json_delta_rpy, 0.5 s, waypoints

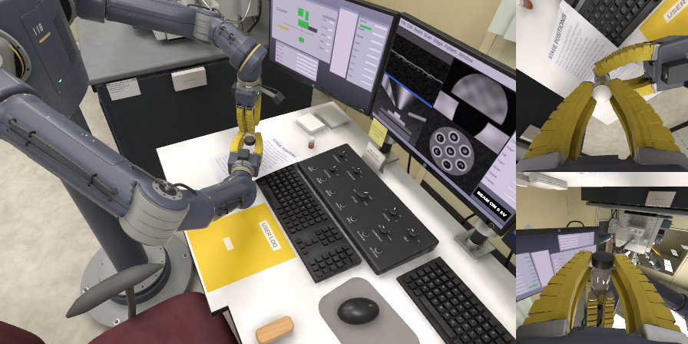R 581 4 898, 17 99 0, -99 17 0, 33. L 581 1 948, 0 3 -100, -35 -94 -2, 22. Camera 565 -848 1616, 3 69 -72, 100 -5 0

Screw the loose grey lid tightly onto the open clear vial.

{"right": {"position": {"x": -0.3, "y": -0.1, "z": -0.3}, "rotation": {"roll": 0.0, "pitch": -0.1, "yaw": 0.1}, "grip": 0.00}, "left": {"position": {"x": 0.3, "y": 0.2, "z": -0.4}, "rotation": {"roll": -0.3, "pitch": 0.8, "yaw": -33.4}, "grip": 0.02}}
